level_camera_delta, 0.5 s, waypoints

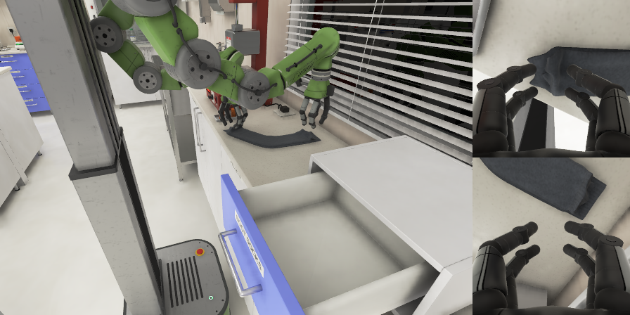R 269 361 827, 0 100 0, 73 0 69, 35, tips 19 -25 146, 18 26 147, -18 25 147, -18 -25 147. L -20 429 976, 0 100 0, 77 0 -64, 39, tips 18 28 147, 18 -28 146, -18 -27 146, -18 28 146. Base. Camera 1367, -1 52 85, 100 2 0

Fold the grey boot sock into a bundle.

R500500500t500500501i500500500m500500500r500499500 L498521503500500500499t500500500i500500500m500500500r500500500 B500500500
